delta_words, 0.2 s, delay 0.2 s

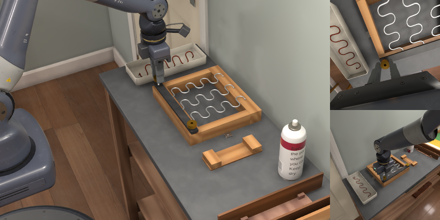R -84 905 1271, 0 100 0, 38 0 -93, 25. Camera 985, -4 63 78, 100 7 0

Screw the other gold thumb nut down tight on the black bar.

R down 6 away 1 tipaway 0 close 13
